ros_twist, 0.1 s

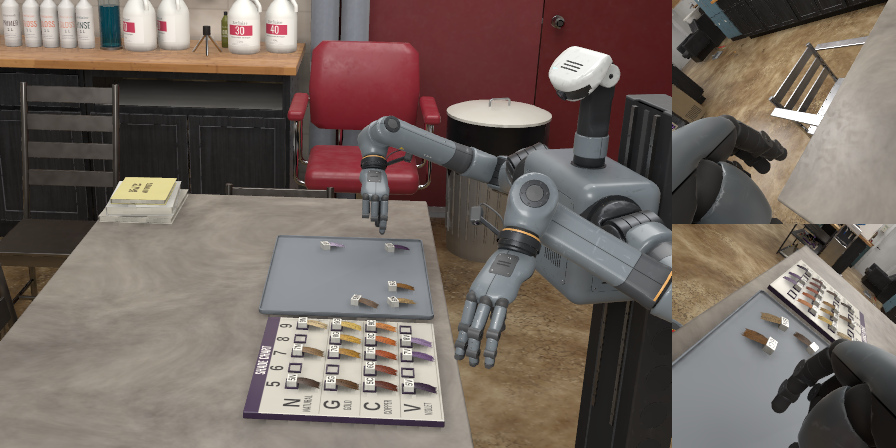R 344 -457 854, 2 5 -100, 26 96 5, 23, tips 17 19 123, 26 73 125, 6 44 75, -13 40 67. L 434 443 1003, 0 0 -100, -71 -70 0, 96, tips 17 13 122, 29 -106 123, 6 -107 125, -18 -107 121. Base. Camera 944 1599 1633, -22 -91 -34, -97 22 2

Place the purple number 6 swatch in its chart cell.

right_twist: {linear: {x: -0.093, y: -0.104, z: -0.022}, angular: {x: 0.02, y: 0.01, z: 0.08}}
right_gripper: {position: 0.023}
right_thumb: {thumb_x: 0.000, thumb_y: 0.000, thumb_z: 0.000}
right_index: {index_x: 0.000, index_y: 0.000, index_z: 0.000}
right_middle: {middle_x: 0.000, middle_y: 0.000, middle_z: 0.000}
right_ring: {ring_x: 0.000, ring_y: 0.000, ring_z: 0.000}
left_twist: {linear: {x: 0.000, y: 0.000, z: 0.000}, angular: {x: 0.00, y: 0.00, z: 0.00}}
left_gripper: {position: 0.096}
left_thumb: {thumb_x: 0.000, thumb_y: 0.000, thumb_z: 0.000}
left_index: {index_x: 0.000, index_y: 0.000, index_z: 0.000}
left_middle: {middle_x: 0.000, middle_y: 0.000, middle_z: 0.000}
left_ring: {ring_x: 0.000, ring_y: 0.000, ring_z: 0.000}
cmd_vel: {linear: {x: 0.000, y: 0.000}, angular: {z: 0.00}}
